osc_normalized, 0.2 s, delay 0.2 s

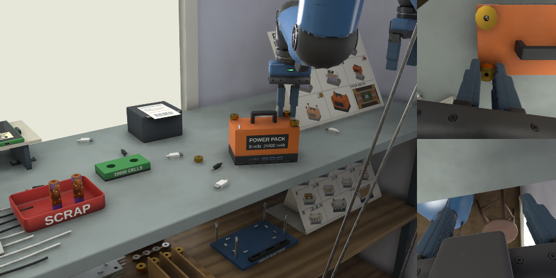R 351 -443 188, 0 0 -100, 0 -100 0, 94. L 414 -53 105, 0 0 -100, 65 76 0, 19. Base. Camera -272 706 417, 75 -56 -36, -60 -80 0

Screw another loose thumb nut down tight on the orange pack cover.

[0.000, 0.000, 0.000, 0.000, 0.000, 0.000, -1.00, 0.000, 0.000, 0.000, -0.001, 0.003, -0.714, 0.75, 0.000, 0.000, 0.000]
